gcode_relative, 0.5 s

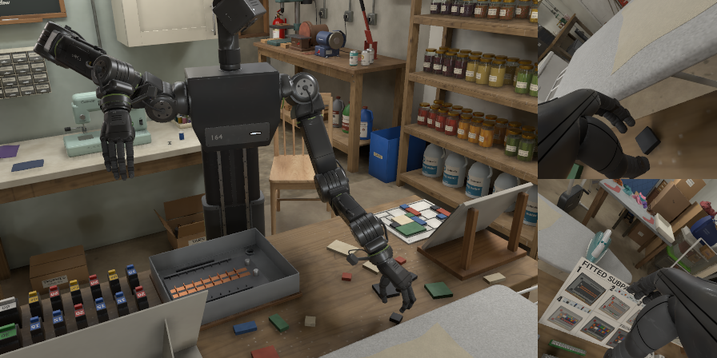R 491 -288 461, 0 0 -100, 100 0 0, 81, tips 13 -10 103, 18 89 104, 3 90 105, -11 90 102, -24 88 86. L 582 309 45, 0 1 -100, -80 -60 0, 38, tips 13 -14 105, 20 -65 105, 6 -65 105, -8 -34 56, -18 -33 50. Base. Camera 1478 -191 837, -90 19 -41, 22 98 -3

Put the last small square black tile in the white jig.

T2 G91 G1 X0.9 Y-0.3 Z-0.8 A0.0 B0.0 C0.0 S38.0
